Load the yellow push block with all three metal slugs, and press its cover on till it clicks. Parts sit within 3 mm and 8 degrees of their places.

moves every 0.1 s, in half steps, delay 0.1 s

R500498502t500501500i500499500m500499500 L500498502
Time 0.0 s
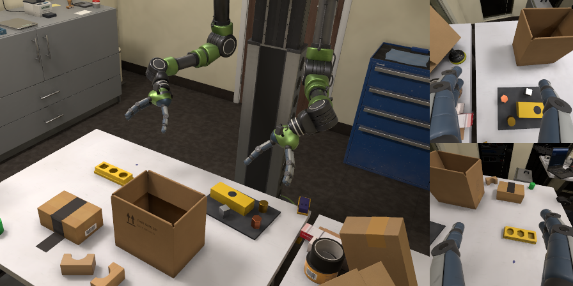C531 R445685585464552423407482532126t500425646i512574647m488574647e513640690 L548679507454571447426502567126t500575645i512426647m488426647e600638610

R513496493502504498500t500509500i500491500m500491500 L503484490496500500500
R532492478504508494500t500512500i500488500m500488500 L508464473492498501500
R557488458507514490500t500511499i500489499m500489499 L514436451486496503500
R577484442509518487500t500510499i500490499m500490499 L521412433482494503500
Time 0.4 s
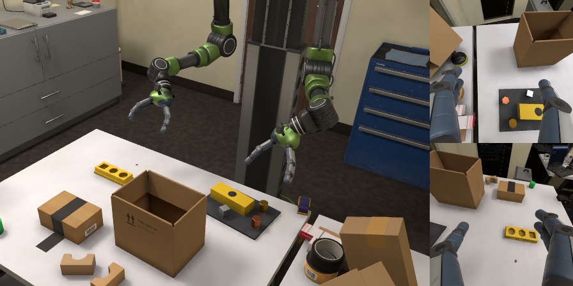C531 R448684582462554425408483535108t500437646i512562647m488562647e513640692 L549675504454569444425504566126t500575645i512426647m488426647e600637609

R592480431511522483500t500511500i500489500m500489500 L526394424478492502500
R598478425512524481500t500512500i500488500m500488500 L528386420476492502500
R600476424512526481500t500512500i500488500m500488500 L530382422474492504500
R602476424512526481500t500512500i500488500m500488500 L532380426474492504500
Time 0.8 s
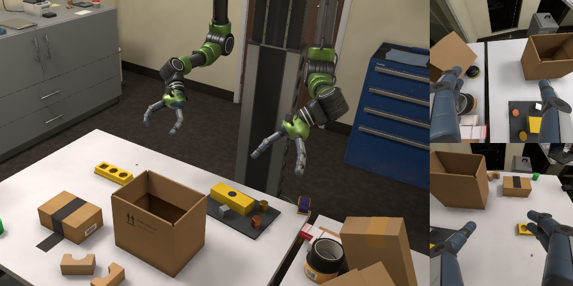C531 R462682571458563434412489545080t500451645i512548647m488548647e510640693 L553658491456561435423511562126t500575645i512426647m488426647e600635602

R602476424512526481500t500512500i500488500m500488500 L534376430472492504500
R602476424512526481500t500512500i500488500m500488500 L535374435474492502500
R602476424512526479500t500512500i500488500m500488500 L539372439474492502500
R602476424512526479500t500501500i500499500m500499500 L539370443474492502500
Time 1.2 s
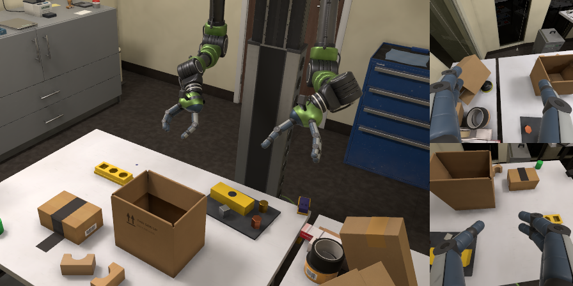C531 R478679559456571445418493557051t500465646i512534647m488534647e505641685 L558639480458551425420518557126t500575645i512426647m488426647e601632595

R602476424512526479500t500511498i500492499m500492499 L540370447472492502500
R600478424514526479500t500505500i500496500m500496500 L542368451472492500500
R600478424514526479500i500495500m500495500 L544366455472492500500
R600478424514526479500t500508498i500493499m500493499 L543366461472492500500
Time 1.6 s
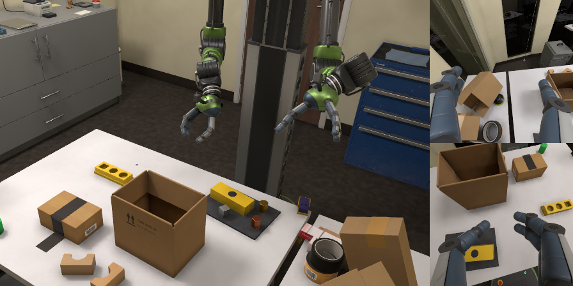C531 R493676547457579457426497568039t500472645i512528646m488528646e505640670 L565619471461539417418525551126t500575645i512426647m488426647e603629587

R600476426512526481500t500519494i500485496m500485496 L545366465474492500500
R600476426512524481500t500498500i500500501m500500501 L544364471472492500500
R594478429512524481500t500492503i500505502m500505502 L544366477474492500500
R585480434511522483500 L543374483474492500500
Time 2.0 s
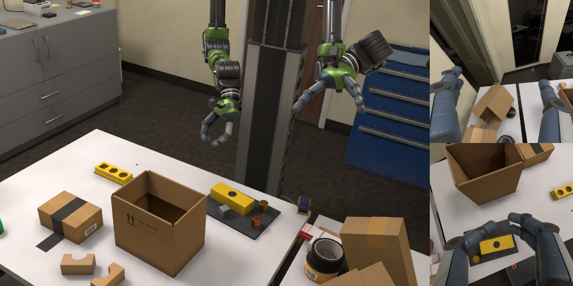C531 R509673535461586468436499577030t500476644i512524646m488524646e509636652 L572598466465527410416532543126t500575645i512426647m488426647e605624581

R572482445509518485500 L537390487478492500500
R560484457507514487500 L529410492482494501500
R542488471505510490500t500499500 L520438498488496499500
L510462501492498499500
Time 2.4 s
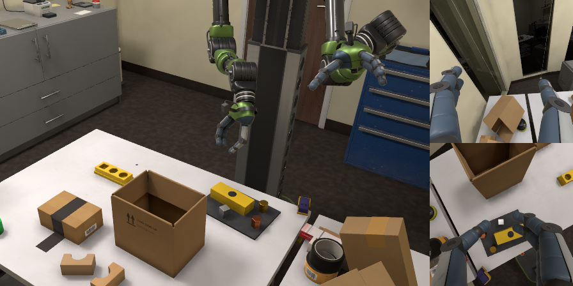C531 R519671527464590476443500582037t500472646i512527647m488527647e513631640 L577583463468518407414536537126t500575645i512426647m488426647e607621576

hold
L500492504
hold
hold
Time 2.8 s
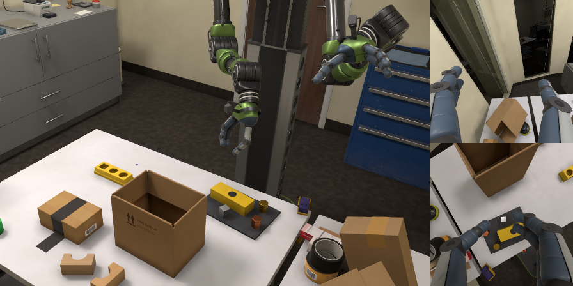C531 R520671527465591477444500583038t500472646i512527647m488527647e513630639 L578581463468516407414537536126t500575645i512426647m488426647e607620576

hold
hold
L498498504
R498498504 L497496508
R498496506
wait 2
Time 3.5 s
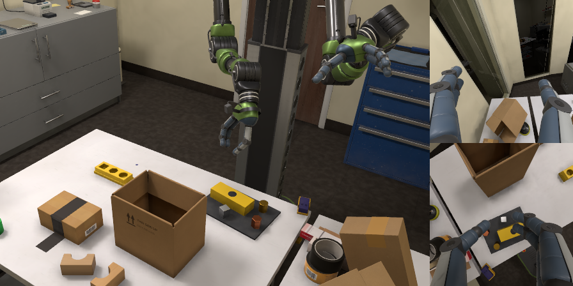C531 R520671527465591477444500583038t500472646i512527647m488527647e513630639 L578581464468516407414537536126t500575645i512426647m488426647e607621576

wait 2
R500500502
R500504502 L498496504
R500508502e500506494 Le499504492
R500512504e500514496 Le499508490
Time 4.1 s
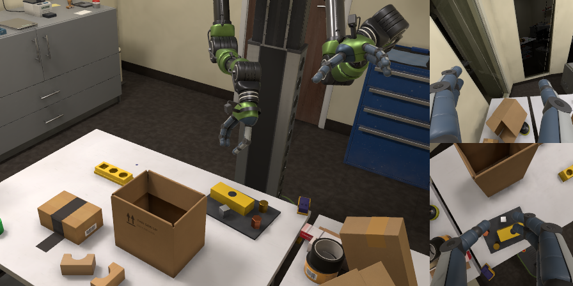C531 R520671527465591476444500583038t500472646i512527647m488527647e513630639 L578581464468516407414537536126t500575645i512426647m488426647e607621576

R498518504e500520496 Le499512486
R498524504e500526496 Le501514484
R498530502e500530496 Le502516480
R500536502e500536496 Le502518478
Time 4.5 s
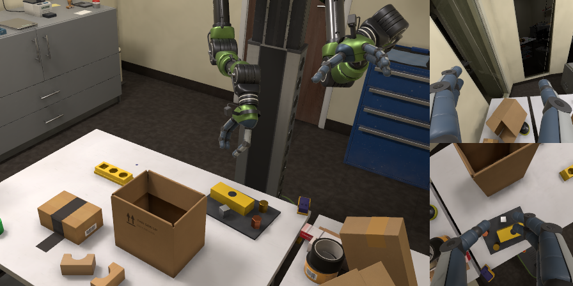C531 R520674527465591477444500583038t500472646i512527647m488527647e513634639 L578581464468516407414537536126t500575645i512426647m488426647e607623574

R500540502e500540496 L500496504e502520476
R500544504e500544496 Le500522474
R500548504e500548496 Le500524470
R500550504e500552496 Le500526470
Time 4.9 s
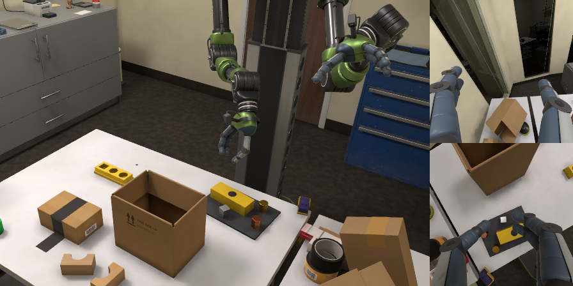C531 R520681527465591477444500583038t500472646i512527647m488527647e513641639 L578581464468516407414537536126t500575645i512426647m488426647e607627570

R498554504e500554496 Le501526468
R498556502e500554496 L498496504e501524468
R498560502e500554496 Le501524468
R500560502e500554496 Le501522468
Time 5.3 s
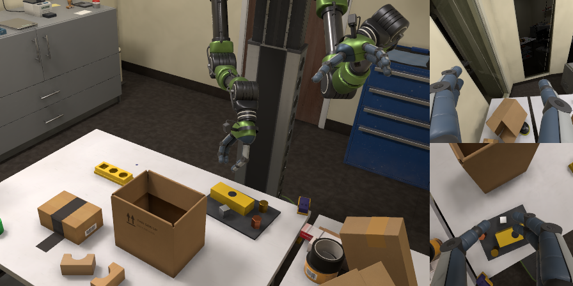C531 R520689527465591477444500583038t500472646i512527647m488527647e513649639 L578580464468516407414537536126t500575645i512426647m488426647e608631565

R500562504e500556496 Le500522470
R500562504e500556496 Le500522470
R500562504e500556496 Le500520470
R500558502e500556496 Le500520470
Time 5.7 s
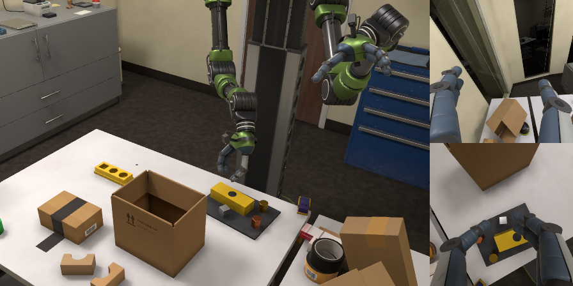C531 R520699527465591477444500583038t500472646i512527647m488527647e513658639 L578580464468516407414537536126t500575645i512426647m488426647e608634561

R500556502e500556496 Le500520470
R500556502e500556496 Le500518472
R498554502e500556496 Le500518472
R498552502e500556496 L500498504e500518474
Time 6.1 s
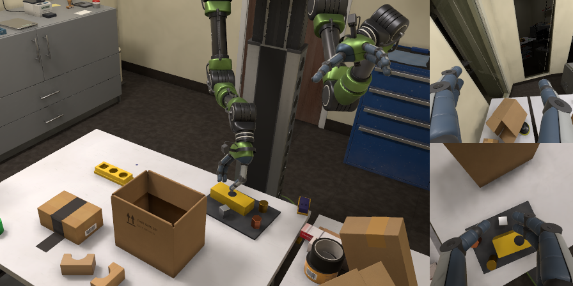C531 R520708527465591477444500583038t500472646i512527647m488527647e513667639 L578580464468516407414537536126t500575645i512426647m488426647e608637556

R498548504e500556496 Le500516474
R500544504e500554494 Le500516474
R500538504e500548494 Le500512478
R500534502e500540494 L498498504e499510482
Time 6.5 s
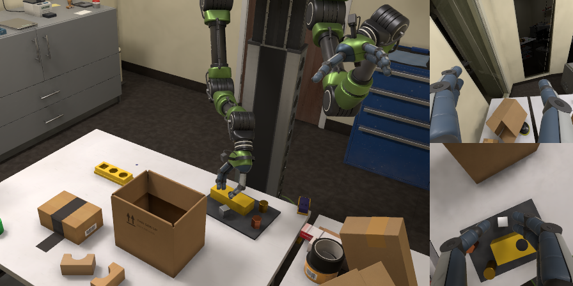C531 R520716527465591476444500583038t500472646i512527647m488527647e513676639 L578581464468516407414537536126t500575645i512426647m488426647e608639553

R500528502e500530494 Le499508486
R500524502e500524496
R500518502e500518496
R500512502
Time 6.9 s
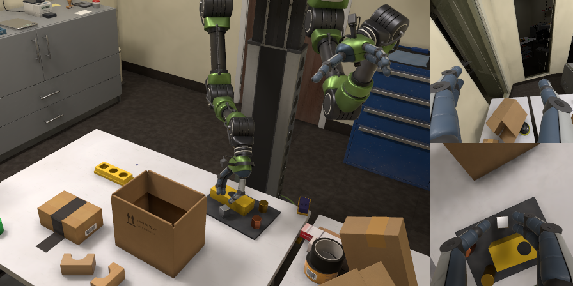C531 R520721527465591477444500583038t500472646i512527647m488527647e513681639 L578581464468516407414537536126t500575645i512426647m488426647e608641551

hold
hold
hold
R498524506
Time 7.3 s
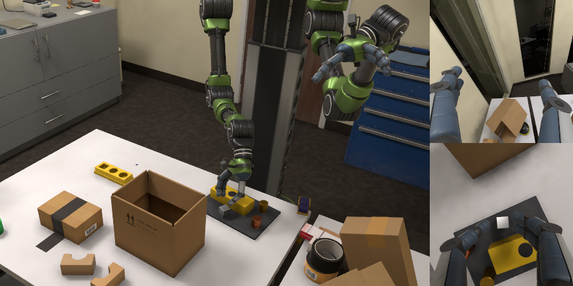C531 R520722527465591476444500583038t500472646i512527647m488527647e513681639 L578580464468516407414537536126t500575645i512426647m488426647e608641550

R497544508500502500500
R497560508
R500558504
R500550504
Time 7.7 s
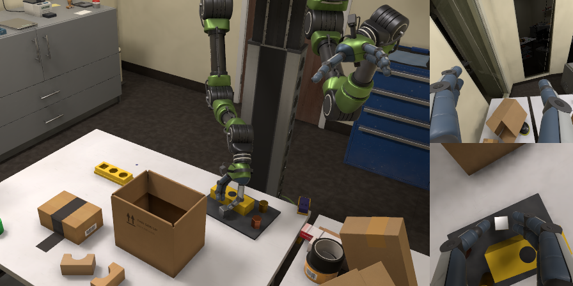C531 R520729527465591477445500583038t500472646i512527647m488527647e513682640 L578581464468516407414537536126t500575645i512426647m488426647e608641550

R500538504 L500498504
R500524504
hold
hold
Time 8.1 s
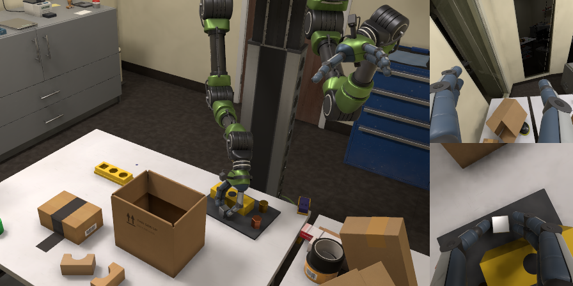C531 R520734527465591477445500583038t500472646i512527647m488527647e513682640 L578581464468516407414537536126t500575645i512426647m488426647e608641550

hold
hold
Rt500505500i500495500m500495500
Rt500506500i500494500m500494500
Rt500506500i500494500m500494500
